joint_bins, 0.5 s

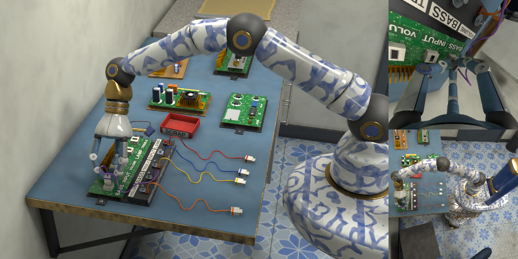R joints 7 57 9 63 28 66 -104, 654 115 50, -2 55 -84, 1 84 55, 13, tips 0 -12 147, 14 7 147, -13 7 147. Torso joints 533. Base. Camera 234 990 830, 19 -80 -56, -97 -23 1

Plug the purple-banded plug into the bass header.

128 131 128 128 128 125 127 44 128 128 128 127 128 126 129 128 126 128 128 128 128
